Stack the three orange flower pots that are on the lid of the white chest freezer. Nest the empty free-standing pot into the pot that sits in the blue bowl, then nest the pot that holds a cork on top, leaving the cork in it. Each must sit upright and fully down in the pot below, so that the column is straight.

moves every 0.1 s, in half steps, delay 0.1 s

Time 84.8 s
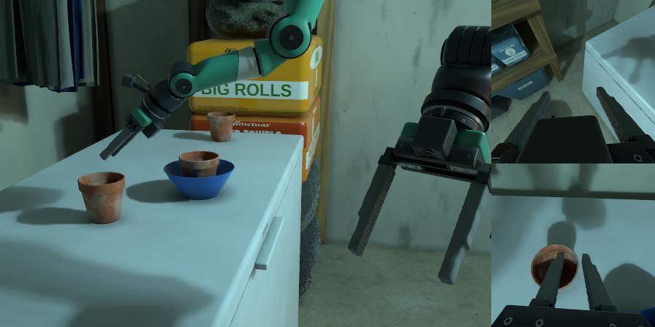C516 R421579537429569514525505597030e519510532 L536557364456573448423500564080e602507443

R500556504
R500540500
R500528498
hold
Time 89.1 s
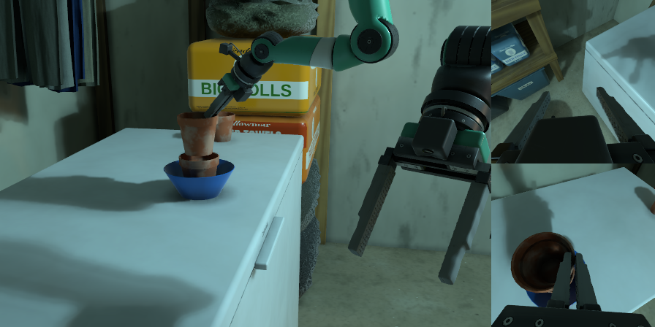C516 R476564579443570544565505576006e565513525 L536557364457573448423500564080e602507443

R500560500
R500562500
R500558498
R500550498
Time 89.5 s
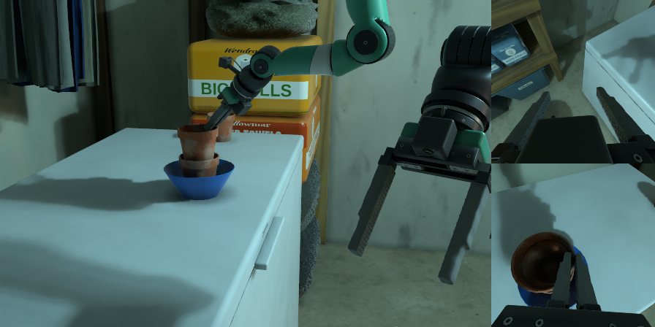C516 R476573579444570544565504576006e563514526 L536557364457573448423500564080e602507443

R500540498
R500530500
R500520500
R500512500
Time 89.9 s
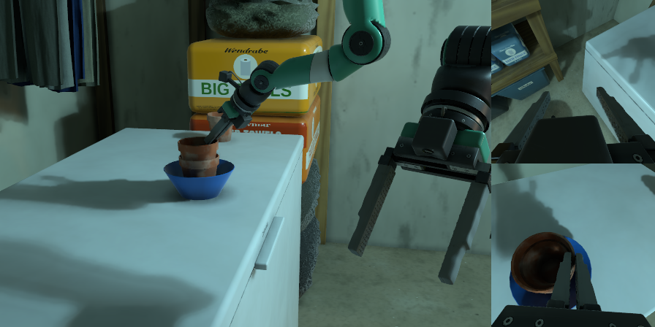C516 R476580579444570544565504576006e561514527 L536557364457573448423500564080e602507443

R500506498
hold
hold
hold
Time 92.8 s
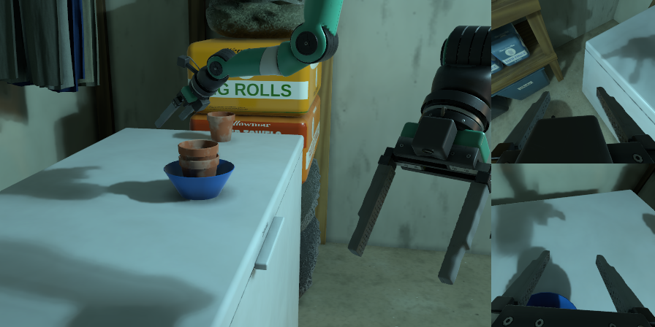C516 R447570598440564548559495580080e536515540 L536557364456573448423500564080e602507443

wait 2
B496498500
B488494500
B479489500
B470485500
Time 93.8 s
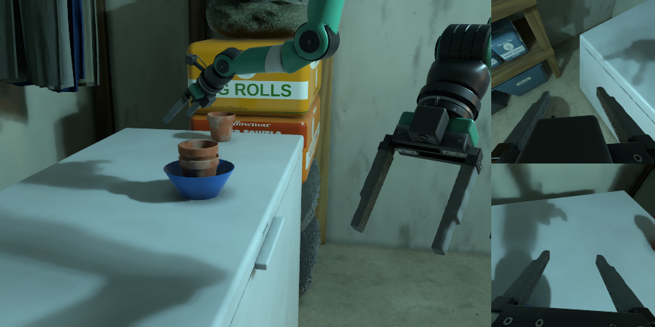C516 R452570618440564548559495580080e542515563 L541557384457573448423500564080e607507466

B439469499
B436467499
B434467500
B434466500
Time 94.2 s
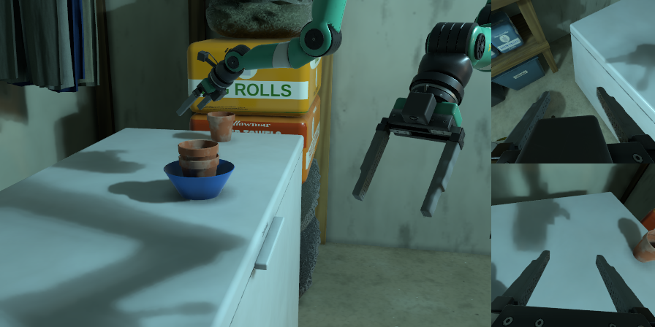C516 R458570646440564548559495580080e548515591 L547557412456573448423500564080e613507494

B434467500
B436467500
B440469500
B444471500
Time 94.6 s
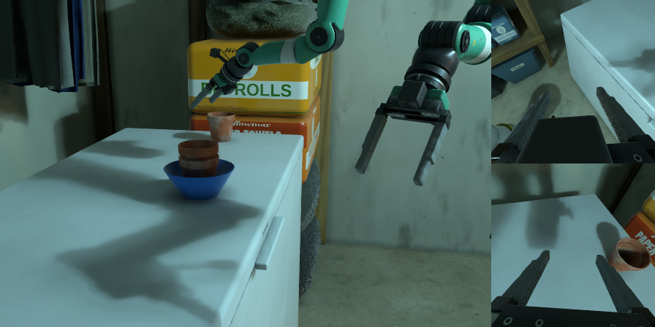C516 R465570675440564548559495580080e554515620 L554557441457573448423500564080e620507523

B449475500
B456478500
R500500498 B463481500
B471485500
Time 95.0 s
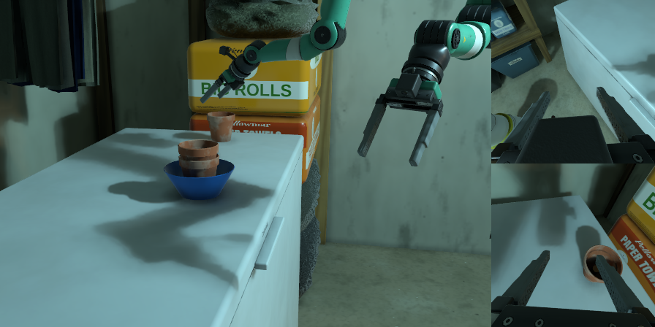C516 R470570697440564548559495580080e559515640 L559557463456573448423500564080e624507543

B479489500
B489494500
hold
hold
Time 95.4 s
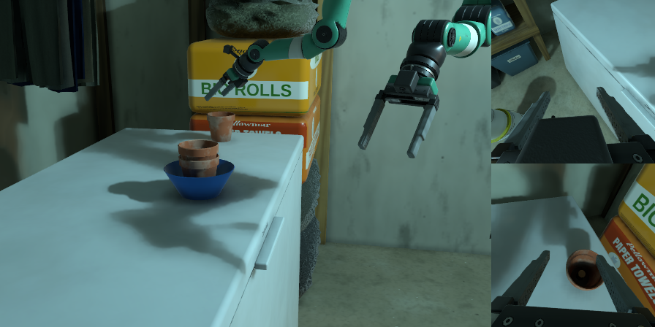C516 R472570705440564548559495580080e560515647 L560557471456573448423500564080e626507550

hold
hold
hold
R492502503500500500460
R483508506500500500460
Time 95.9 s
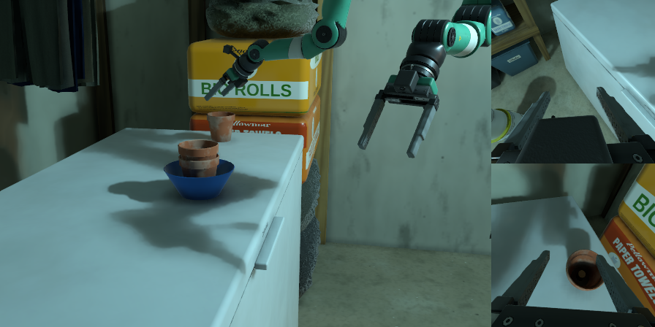C516 R471570705440564548559495580080e560515646 L560557470456573448423500564080e626507549

R475528509500502500460
R475550509500502500463
R481570508500504500500
R489578505500504500500
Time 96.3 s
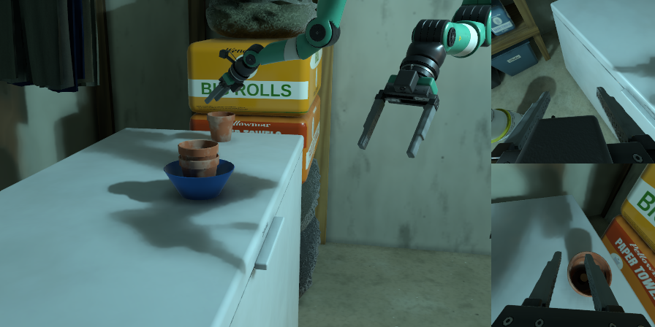C516 R467577706441564549560495580037e554513650 L560557471456573448423500564080e626507549

R496572501
R500560498
R500544496
R500530496
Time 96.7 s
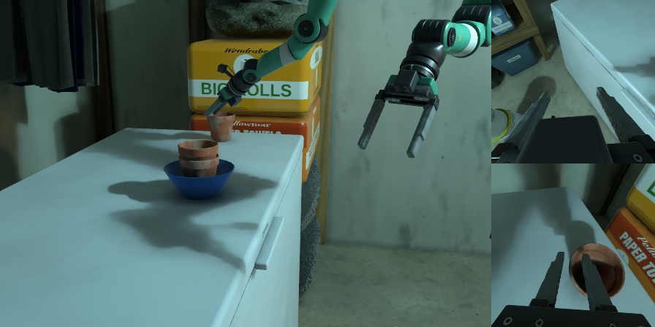C516 R467587707441564550561495579030e546510653 L560557471456573448423500564080e626507549

R498518498
hold
hold
R500500500500500500470
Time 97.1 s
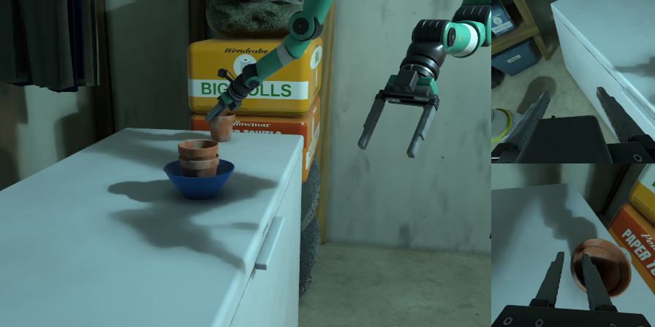C516 R467589706441564550561495579030e544509655 L560557471456573448423500564080e626507549

hold
hold
hold
hold
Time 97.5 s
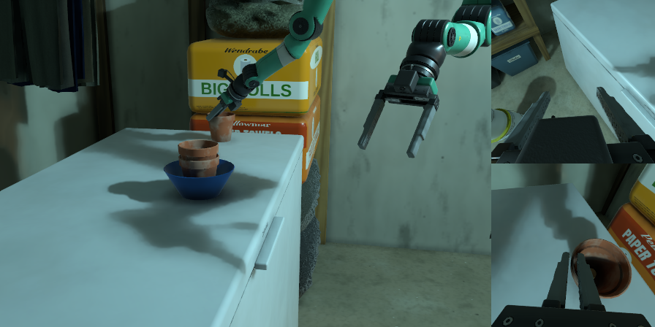C516 R467589706441564550561495579007e544509654 L560557471456573448423500564080e626507549

hold
hold
hold
R500486500
R501468494
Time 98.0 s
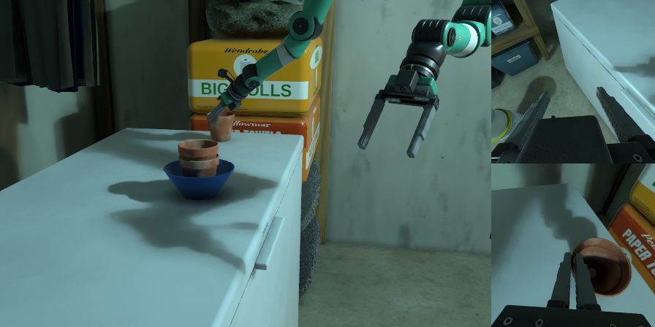C516 R467589706441564550561495579006e544510654 L560557471456573448423500564080e626507549

R499440472500496500500
R501418444500488500500
R503410414500482500500
R503414392502476502500
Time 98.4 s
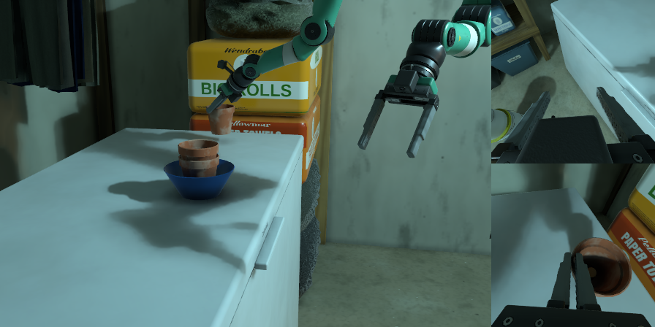C516 R467578699440565547558495581006e556514647 L560557471456573448423500564080e626507549

R501426377502472502500
R502438369502470502500
R503448363500468500500
R503454361500466500500
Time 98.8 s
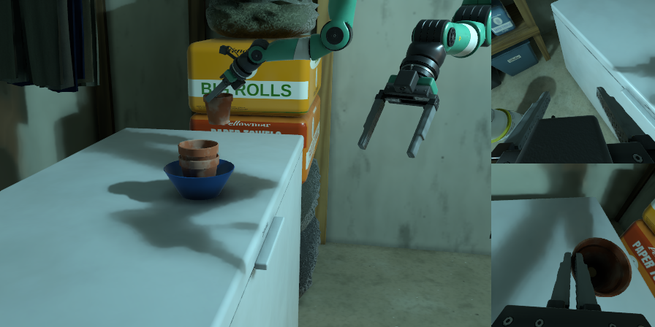C516 R468567678433565537545495589006e568516641 L560557471457573448423500564080e626507549

R503460357500464502500
R503464357500462502500
R504470355500460502500
R504472353500460500500
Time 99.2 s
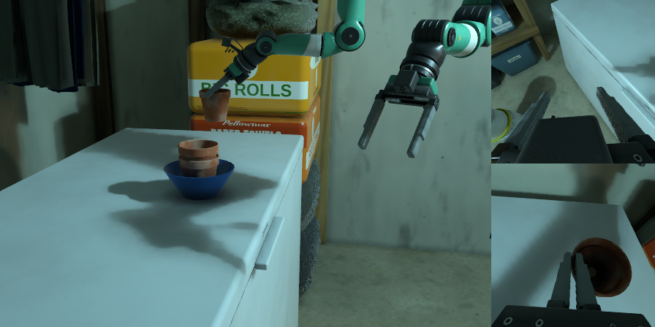C516 R469561655427564522525496597006e575516640 L560557471457573448423500564080e626507549

R504476353500460500500
R506478352500460500500
R506480352500458502500
R506482350500458502500
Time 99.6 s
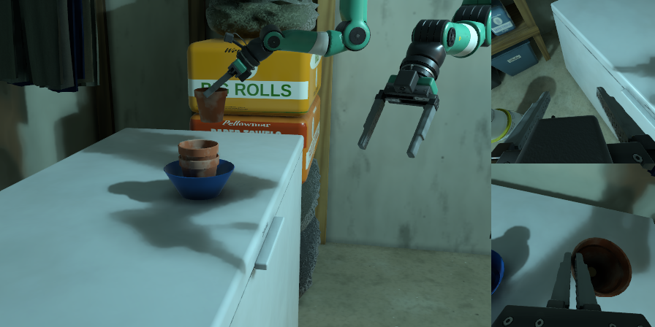C516 R470557630424565505503496600006e576516641 L560557471457573448423500564080e626507549

R506484350500458502500
R506486350500460500500
R506488352500462500500
R506490350500462500500
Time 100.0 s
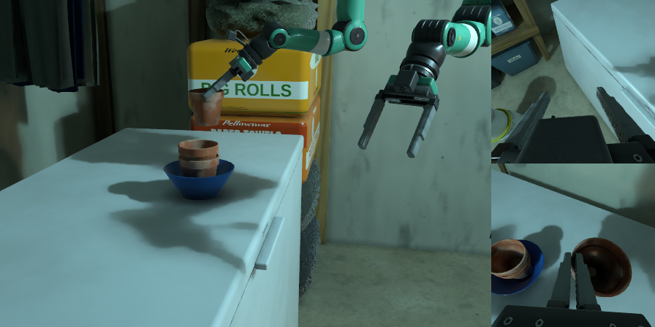C516 R471555606425564488480496598006e572516641 L560557471457573448423500564080e626507549

R508490350500464502500
R508492350500466500500
R508492352500468500500
R507494358500470500500
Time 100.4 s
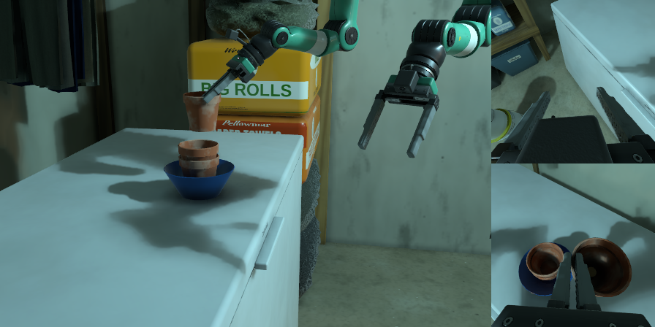C516 R472554581428564473462496592006e565515635 L560557471457573448423500564080e626507549

R508496372500474502500
R507498392500478502500
R504498420500484500500
R503498446500490500500
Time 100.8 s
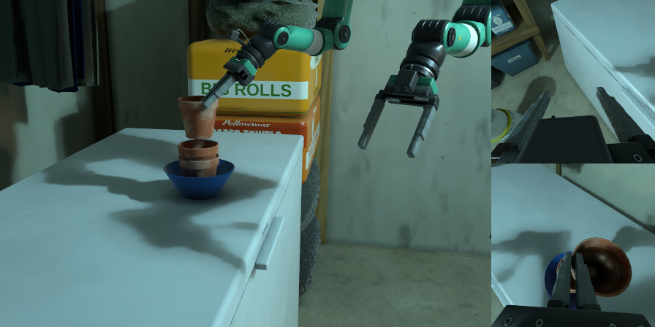C516 R474553562432564464450496586006e559514627 L560557471457573448423500564080e626507549

R501498472500494500500
R499498488
hold
hold
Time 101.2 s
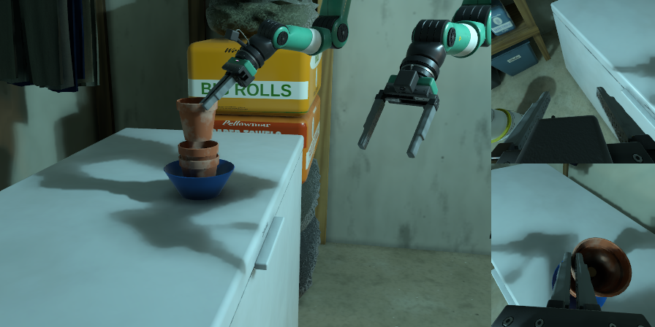C516 R474553559434564462447496585006e557513626 L560557471456573448423500564080e626507549

hold
R502506498
R502514496
R502532496
R502548498
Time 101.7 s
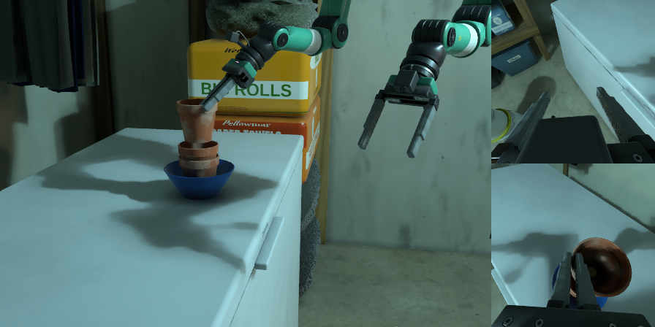C516 R474555558434564462447496585006e557513625 L560557471456573448423500564080e626507549

R502560500
R502564500
R500560500
R500554500
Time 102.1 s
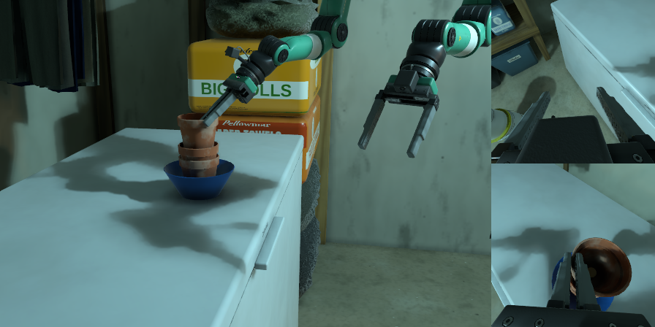C516 R474566558433564462447496585006e557513625 L560557471456573448423500564080e626507549

R500544500
R502534500
R500524500
R500516500
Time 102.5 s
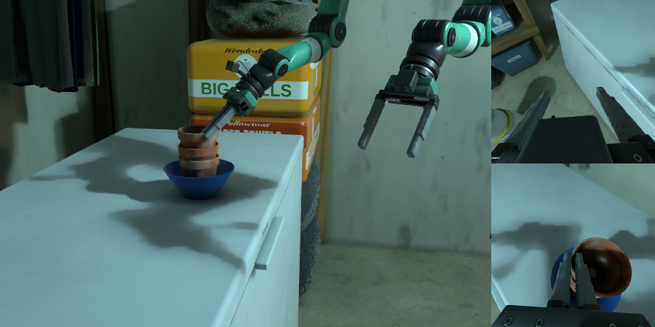C516 R474572558433564461447496585006e555512623 L560557471456573448423500564080e626507549

hold
hold
hold
R500502502500500498540
R500500502500500498540
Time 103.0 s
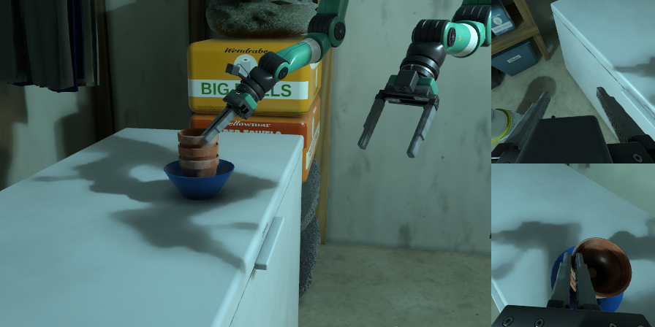C516 R474573558433564462447496585006e555512623 L560557470456573448423500564080e626507549

R500498502500500500540
R500492500500500500540
R500484500500500500540
R502470500500500500528
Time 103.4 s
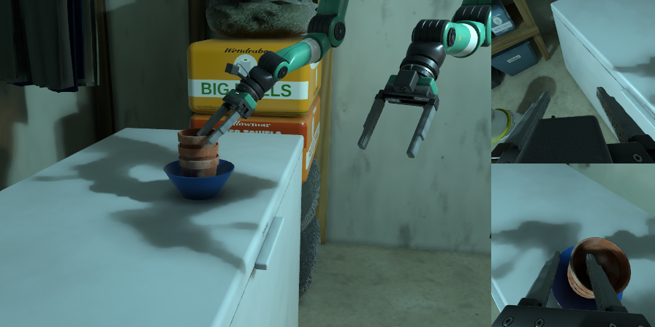C516 R474573558434564462447496585059e555512623 L560557471456573448423500564080e626507549

R507446505
R521426513
R547424526500498500500
R570436539500496500500
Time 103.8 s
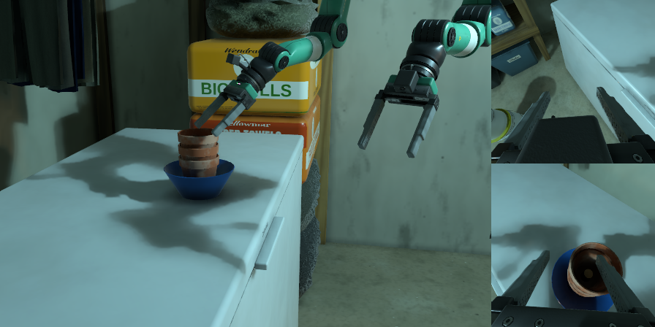C516 R476564559434564462447496585080e559514627 L560557471456573448423500564080e626507549

R579458544500494500500
R574472541
R555482531
R536488521500498500500
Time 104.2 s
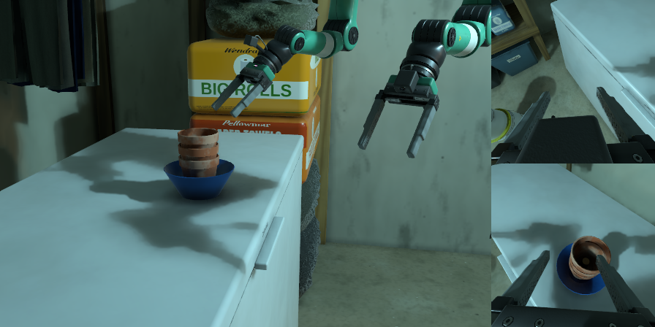C516 R488556566435564460445497583080e569516637 L560557471456573448423500564080e626507549

R519496512
hold
R502500502
R500500500
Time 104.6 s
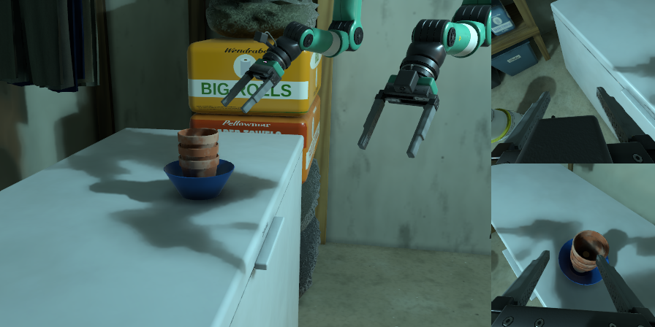C516 R492555568435565459444497583080e571516639 L560557471456573448423500564080e626507549

hold
hold
hold
hold
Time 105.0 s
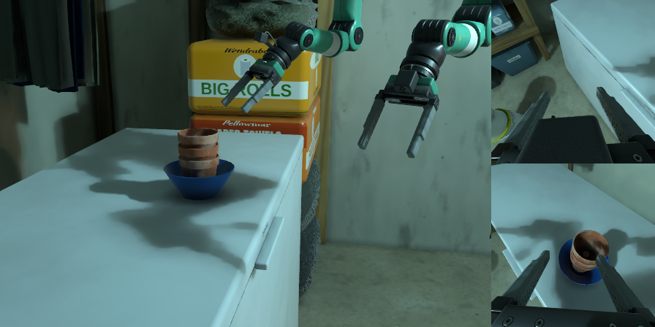C516 R492555568435565459444497583080e571516639 L560557471456573448423500564080e626507549

hold
hold
hold
hold
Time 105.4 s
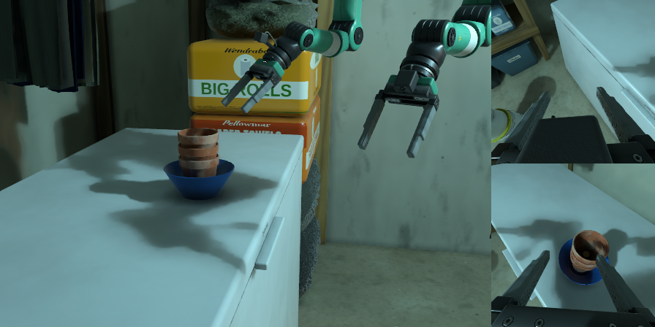C516 R492555568435565459444496583080e571516639 L560557471456573448423500564080e626507549

done
